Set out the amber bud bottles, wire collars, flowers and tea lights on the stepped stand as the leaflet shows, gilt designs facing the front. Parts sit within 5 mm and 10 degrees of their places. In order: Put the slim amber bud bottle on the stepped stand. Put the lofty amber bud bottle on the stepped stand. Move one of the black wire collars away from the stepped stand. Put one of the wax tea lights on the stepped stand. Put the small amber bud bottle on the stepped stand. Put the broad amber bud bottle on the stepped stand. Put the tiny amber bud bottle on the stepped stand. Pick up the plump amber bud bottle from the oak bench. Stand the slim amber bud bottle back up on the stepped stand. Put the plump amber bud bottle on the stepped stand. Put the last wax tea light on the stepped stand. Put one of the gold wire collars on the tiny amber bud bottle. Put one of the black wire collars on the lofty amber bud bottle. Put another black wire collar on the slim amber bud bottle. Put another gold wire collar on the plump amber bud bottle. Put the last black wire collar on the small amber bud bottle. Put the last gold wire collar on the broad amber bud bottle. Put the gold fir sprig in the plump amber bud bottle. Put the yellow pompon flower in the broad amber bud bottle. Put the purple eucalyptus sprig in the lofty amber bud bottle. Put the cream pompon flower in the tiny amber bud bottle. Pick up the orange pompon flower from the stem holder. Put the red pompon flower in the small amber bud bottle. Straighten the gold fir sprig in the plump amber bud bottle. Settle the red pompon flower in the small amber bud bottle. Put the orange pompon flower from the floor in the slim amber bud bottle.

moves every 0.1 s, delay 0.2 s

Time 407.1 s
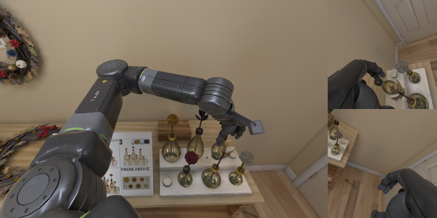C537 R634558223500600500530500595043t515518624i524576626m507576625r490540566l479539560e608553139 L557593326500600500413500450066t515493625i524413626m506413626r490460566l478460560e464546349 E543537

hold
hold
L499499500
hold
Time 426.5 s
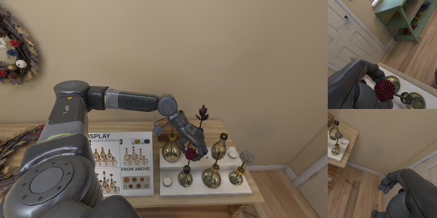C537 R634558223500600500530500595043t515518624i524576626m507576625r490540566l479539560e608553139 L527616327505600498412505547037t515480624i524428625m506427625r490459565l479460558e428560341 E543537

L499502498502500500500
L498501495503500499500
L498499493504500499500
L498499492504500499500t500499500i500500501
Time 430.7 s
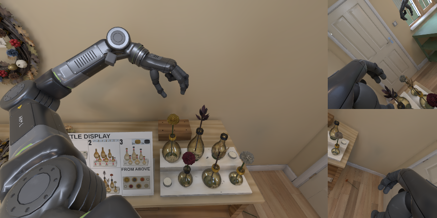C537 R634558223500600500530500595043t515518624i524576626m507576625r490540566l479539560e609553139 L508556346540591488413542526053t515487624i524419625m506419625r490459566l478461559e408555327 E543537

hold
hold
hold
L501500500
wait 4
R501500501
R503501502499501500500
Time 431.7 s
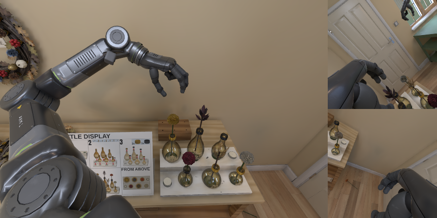C537 R634558223500600500530500595043t515518624i524576626m507576625r490540566l479539560e608553139 L508556346540591488413542525053t515487624i524419625m506419625r490459566l478461559e408555327 E543537

R504503503498502500500
R505505504497503500500
R507506505497503501500
R509507506496504501500
R510509508495505500500
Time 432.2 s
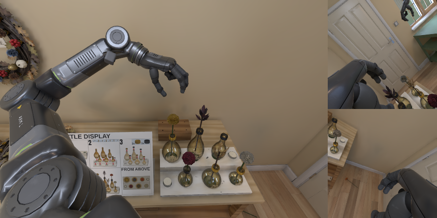C537 R636559224500600498532502595043t515518624i524576626m507576625r490540566l479539560e609552140 L508556346540591488413542525053t515487624i524419625m506419625r490459566l478461559e408555327 E543537

R510511509495505500500
R511513511495505500500e509497512
R512515512494506500500e510499514
R512518514494506500500e511499517
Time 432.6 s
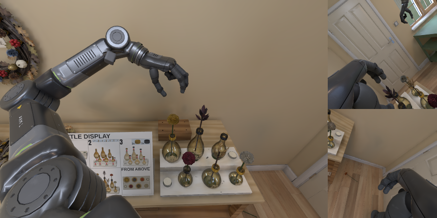C537 R639563226499600491538508592043t515518624i524576626m507576625r490540566l479539560e611550143 L508556346540591488413542525053t515487624i524419625m506419625r490459566l478461559e408555327 E543537

R513520515494507500500e511501517
R512523516494507501500e511503518
R511527518494507501500e512505521
R511530519494507501500e512508522
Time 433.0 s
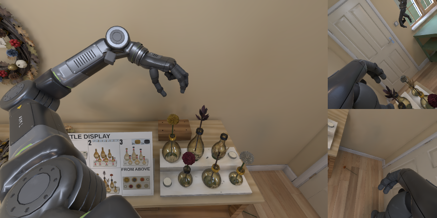C537 R644570231497599484546516587043t515518624i524576626m507576625r490540566l479539560e616550149 L508556346540591488413542525053t515487624i524419625m506419625r490459566l478461559e408555327 E543537

R510534519494507501500e512512523
R508538519494508501500e511515523
R506543520494508501500e510520524 Le501500501
R504546519495508502500e508524524
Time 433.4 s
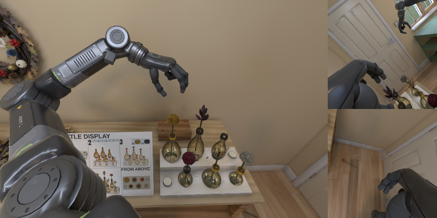C537 R648582238493597475554525581043t515518624i524576626m507576625r490540566l479539560e620553158 L508556346540591488413542525053t515487624i524419625m506419625r490459566l478461559e408555327 E543537

R501550518496508503500e506527522
R499554517496509503500e504530522
R496557516496510502500e501536521
R494560514497512502500e498539519
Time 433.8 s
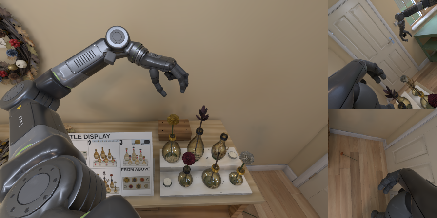C537 R650601246486594469562532572043t515518624i524576626m507576625r490540566l479539560e624562168 L508556346540591488413542525053t515487624i524419625m506419625r490459566l478461559e408555327 E543537

R493561512499513502500e494542516
R491564510499514502500e490545514
R489564507500515502500e486546511 L500499499
R487566504501517501500e482547508
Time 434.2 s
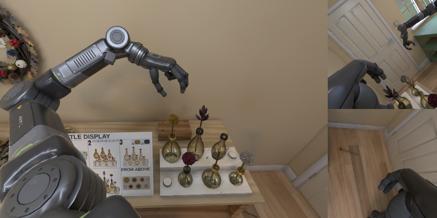C537 R648626252478592468571538559043t515518624i524576626m507576625r490540566l479539560e623577176 L508556346540591488413542525053t515487624i524419625m506419625r490459566l478461559e408555327 E543537

R486567500501519501500e478547505
R484568496501520501500e474546502
R483567493502522500500e470545499
R482566490503524499500e466543496
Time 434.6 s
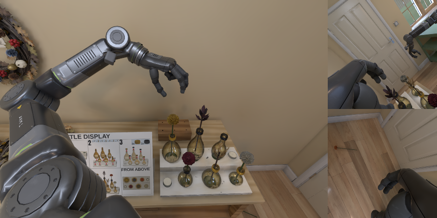C537 R642652254468591474582540541043t515518624i524576626m507576625r490540566l479539560e616596180 L508556346540591488413542525053t515487624i524419625m506419625r490459566l478461559e408555327 E543537

R482562486504525498500e464539493
R481561482504526497500e461536491
R481558479504527497500e460533490
R481554476504527496500e459529489
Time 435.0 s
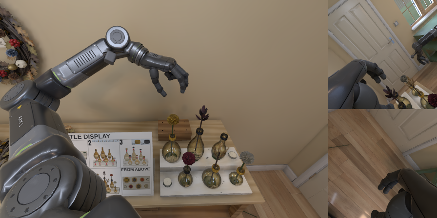C537 R635680251462592489591539514043t515518624i524576626m507576625r490540566l479539560e603614179 L508556346540591488413542525053t515487624i524419625m506419625r490459566l478461559e408555327 E543537

R480551472504527496500e458525487
R479548468503526496500e458521487
R478544465502524496500e459518486
R477540463502522496500e461514486
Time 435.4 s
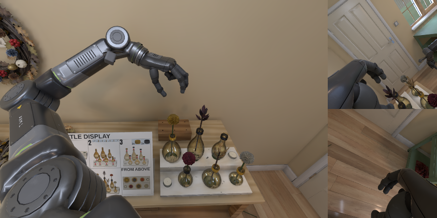C537 R627702242466594509592535480043t515518624i524576626m507576625r490540566l479539560e587626175 L508556346540591488413542525053t515487624i524419625m506419625r490459566l478461559e408555327 E543537

R477535462501520496500e463510487
R478531462500518496500e466507488
R478527465499516497500e469506490
R480522468499514497500e473504491
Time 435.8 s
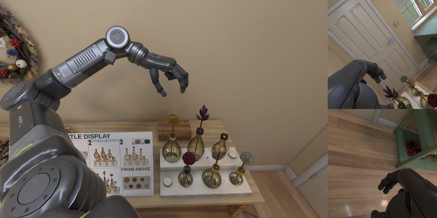C537 R619719228476595521583532453043t515518624i524576626m507576625r490540566l479539560e571632169 L508556346540591488413542525053t515487624i524419625m506419625r490459566l478461559e408555327 E543537

R481518471499512497500e476503492
R484514474499509498500e480501493
R487511480499507499500
R491508484499505499500
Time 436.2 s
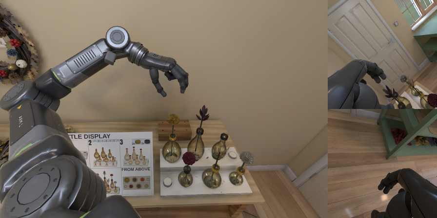C537 R610729215484596524573527437043t515518624i524576626m507576625r490540566l479539560e560634165 L508556346540591488413542525053t515487624i524419625m506419625r490459566l478461559e408555327 E543537

R494505491500503499500
R498502496
hold
hold
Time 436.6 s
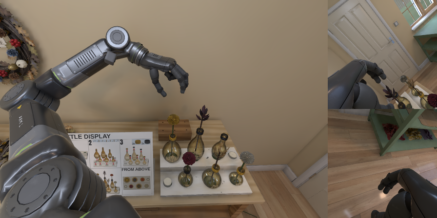C537 R606732208488596524568526431043t515518624i524576626m507576625r490540566l479539560e555634163 L508556346540591488413542525053t515487624i524419625m506419625r490459566l478461559e408555327 E543537

hold
hold
R502501499
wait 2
R502500500
hold
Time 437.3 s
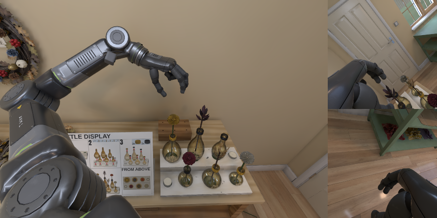C537 R606733208488596524568526431043t515518624i524576626m507576625r490540566l479539560e555634163 L508556346540591488413542525053t515487624i524419625m506419625r490459566l478461559e408555327 E543537

hold
hold
B500497503
B500493508
R501500500 B499489515
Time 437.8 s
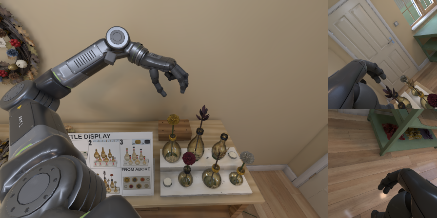C537 R606733208488596524568526431043t515518624i524576626m507576625r490540566l479539560e555634163 L508556346540591488413542525053t515487624i524419625m506419625r490459566l478461559e408555327 E543537

B499484521
B499480526
B499475531
B498471537
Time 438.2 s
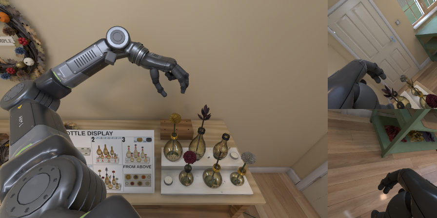C537 R607733207488596524568526431043t515518624i524576626m507576625r490540566l479539560e556634163 L509556345540591488413542525053t515487624i524419625m506419625r490459566l478461559e409554327 E543537

B499467542
B499463548
B499458553
B499455557
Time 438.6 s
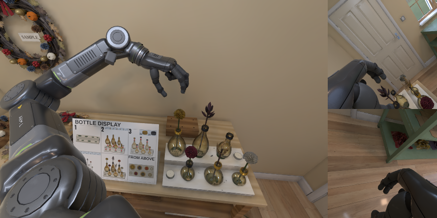C537 R607733207488596524568526431043t515518624i524576626m507576625r490540566l479539560e556634163 L509556345540591488413542525053t515487624i524419625m506419625r490459566l478461559e409554327 E543537

B499451562
B499449566
B499445570
B499442574
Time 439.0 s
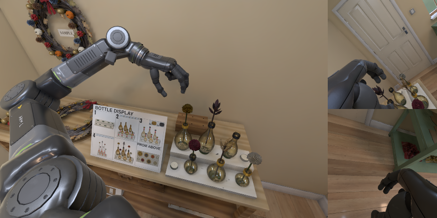C537 R607733208488596524568526431043t515518624i524576626m507576625r490540566l479539560e556634163 L509556346540591488413542525053t515487624i524419625m506419625r490459566l478461559e409555327 E543537

B499440577
B500438580
B500436582
B500434585
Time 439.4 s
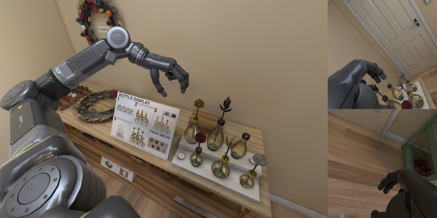C537 R607733208488596525568526431043t515518624i524576626m507576625r490540566l479539560e556634164 L509556346540591488413542525053t515487624i524419625m506419625r490459566l478461559e409555327 E543537

B500433585
B501431588
B501430589
B500430590
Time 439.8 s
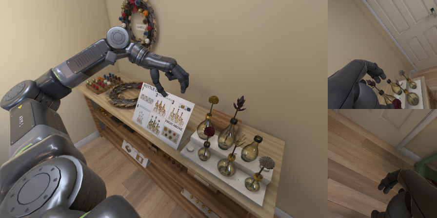C537 R607733208488596524568526431043t515518624i524576626m507576625r490540566l479539560e556634164 L509556346540591488413542525053t515487624i524419625m506419625r490459566l478461559e409555327 E543537

B500429591
B500430590
B501429590
B500430589
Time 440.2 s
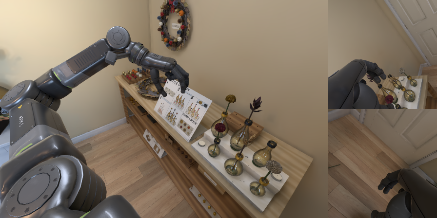C537 R607733208488596525568526431043t515518624i524576626m507576625r490540566l479539560e555634164 L509556346540591488413542525053t515487624i524419625m506419625r490459566l478461559e409555328 E543537

B500431588
B500433587
B501433585
B500436582
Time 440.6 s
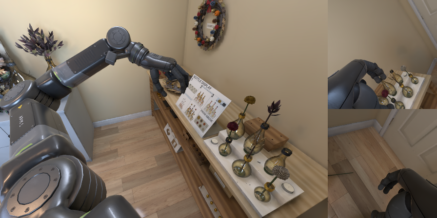C537 R607733208488596525568526431043t515518624i524576626m507576625r490540566l479539560e555634164 L509556346540591488413542525053t515487624i524419625m506419625r490459566l478461559e409555328 E543537

B500438579
B500441576
B499443573
B499447569
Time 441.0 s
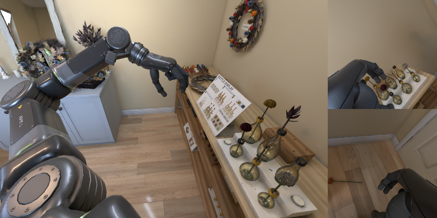C537 R607733208488596525568526431043t515518624i524576626m507576625r490540566l479539560e555634164 L509556346540591489413542525053t515487624i524419625m506419625r490459566l478461559e408555328 E543537

B499450564
B499452561
B499456556
B499459552
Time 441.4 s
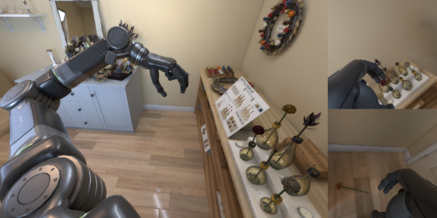C537 R607733208488596525568526431043t515518624i524576626m507576625r490540566l479539560e555634164 L509556346540591489413542525053t515487624i524419625m506419625r490459566l478461559e408555328 E543537

B499463547
B499467542
B499472536
B499476531
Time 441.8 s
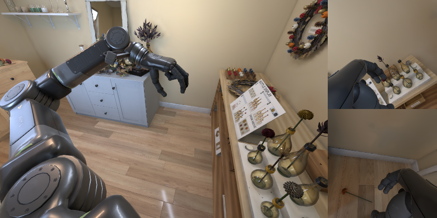C537 R606733208488596525568526431043t515518624i524576626m507576625r490540566l479539560e555634164 L508556346540591489413542525053t515487624i524419625m506419625r490459566l478461559e408555328 E543537

B499481525
B499485519
B499489514
B499494507
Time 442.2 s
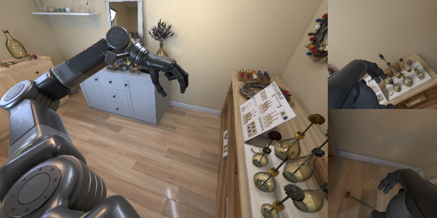C537 R606733208488596525568526431043t515518624i524576626m507576625r490540566l479539560e555634164 L508556346540591489413542525053t515487624i524419625m506419625r490459566l478461559e408555328 E543537

hold
hold
hold
hold
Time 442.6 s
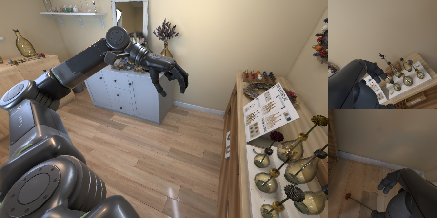C537 R606733208488596525568526431043t515518624i524576626m507576625r490540566l479539560e555634164 L508556346540591489413542525053t515487624i524419625m506419625r490459566l478461559e408555328 E543537

hold
hold
E494501
E474502
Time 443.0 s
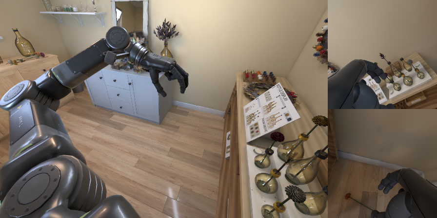C537 R606733208488596524568526431043t515518624i524576626m507576625r490540566l479539560e555634163 L508556346540591488413542525053t515487624i524419625m506419625r490459566l478461559e408555327 E543537

E443504
E408506
E379509
E360510
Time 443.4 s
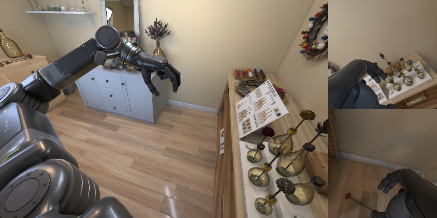C537 R608733217486596523574526437043t515518624i524576626m507576625r490540566l479539560e560634168 L498556346541591492411542518053t515487624i524419625m506419625r490459566l478461559e400554319 E538537

E354511
E363510
E386508
E420506
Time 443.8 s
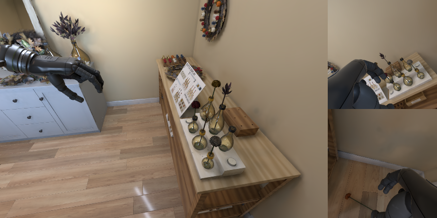C540 R597732273476596513595526484043t515518624i524576626m507576625r490540566l479539560e581633207 L437555328540591514414542470053t515487624i524419625m506419625r490459566l478461559e366553254 E507540

hold
hold
hold
hold
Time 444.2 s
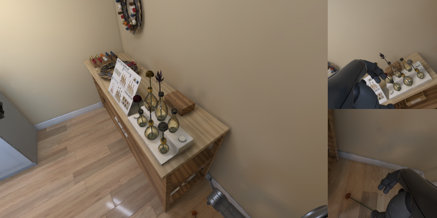C541 R571731307473596503594526523043t515518624i524576626m507576625r490540566l479539560e582632240 L402554295531591529433542439053t515487624i524419625m506419625r490459566l478461559e366553199 E484541

hold
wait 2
R500501501 L501500501
R500504501e495505497 L501503501e500504500
R500508500e491511494 L501508502e500509500
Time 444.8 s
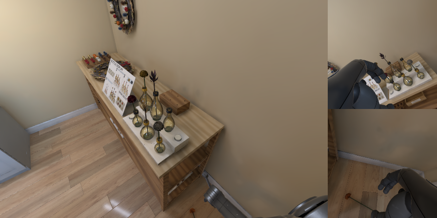C541 R569731309473596502593526525043t515518624i524576626m507576625r490540566l479539560e582632242 L400554292530591529435542437053t515487624i524419625m506419625r490459566l478461559e367553196 E483541

R501513500e490517493 L501513502e500514501
R500517500e490521494 L501517502e500519501
R501522500e490524495 L500521501e500522500
R500526500e489525496 L500525502e500524499
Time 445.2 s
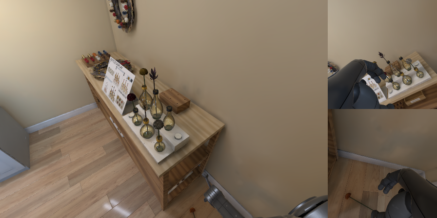C541 R569731309473596502593526525043t515518624i524576626m507576625r490540566l479539560e579632240 L400555292530591529435542437053t515487624i524419625m506419625r490459566l478461559e367552196 E483541

R501528500e488526498 L501527502e500523499
R500526500e490525499 L501526502e500523499
R500523500e493523498 L501524502e500522500
R500520501e495522498 L501520502e500521501
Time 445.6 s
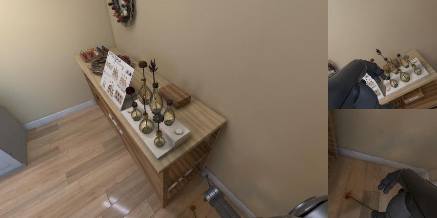C542 R569732307473596502593526525043t515518624i524576626m507576625r490540566l479539560e575632238 L401556291530591529435542437053t515487624i524419625m506419625r490459566l478461559e367552194 E483541

R501521500e494522498 L501520502e500521501
R501521500499500500500e494522498 L500520502499500500500e500520501
R500521500e495522498 L500521502e500521501
R500521501e495522498 L500522502e500520500
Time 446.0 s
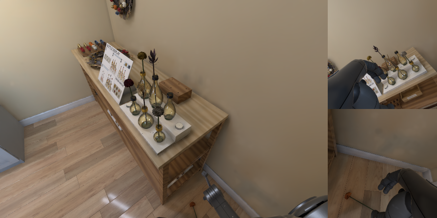C543 R570732304473596502593526525043t515518624i524576626m507576625r490540566l479539560e573632234 L401556289530591529435542437053t515487624i524419625m506419625r490459566l478461559e368551192 E483541

R500522500e495523498 L501521502e500521500
R500523500e494523498 L501522502e500521500
R501522500e494523498 L501521502e500522500
R501523500e494523499 L501523502e500521499
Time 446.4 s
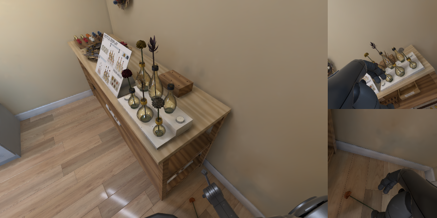C545 R571731301473596501593526525043t515518624i524576626m507576625r490540566l479539560e572632230 L402555286530591529435541437053t515487624i524419625m506419625r490459566l478461559e369550189 E483541

R501521501e495522498 L500521502e500520499
R500522501e494522499 L500522502e500520499
R500521500e494522498 L501521502e500520500
R500522500e494522499 L501521502e501520500
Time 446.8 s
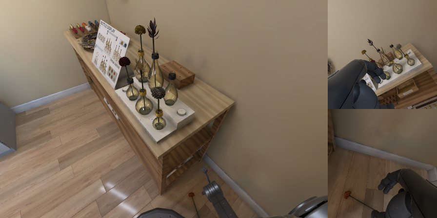C547 R573730296473596501593526525043t515518624i524576626m507576625r490540566l479539560e571630225 L404554281530591529435542437053t515487624i524419625m506419625r490459566l478461559e370548184 E483541

R500520500e494522498 L501520502e501519500
R500521501e493522499 L501521502e501519499
R501522500e493522499 L501521501e501519499
R500522501e493522500 L501520501e502518499
